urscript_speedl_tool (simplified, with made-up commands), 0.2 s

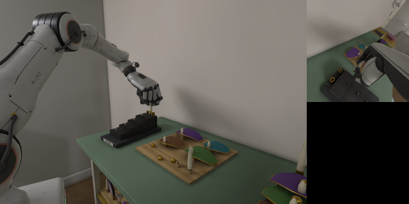R -16 226 903, 11 99 12, 85 -3 -53, 0, tips 24 52 154, 26 80 156, 9 64 89, -14 60 79, -31 60 72. Camera 379, 0 22 98, 100 1 0

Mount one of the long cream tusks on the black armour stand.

speedl(in_tool([0.144, -0.156, 0.001, 0.08, 0.02, -0.39]), a=5)
rq_move(255)
set_thumb([0.000, 0.000, 0.000])
set_index([0.000, 0.000, 0.000])
set_middle([0.000, 0.000, 0.000])
set_ring([0.000, 0.000, 0.000])
set_little([0.000, 0.000, 0.000])
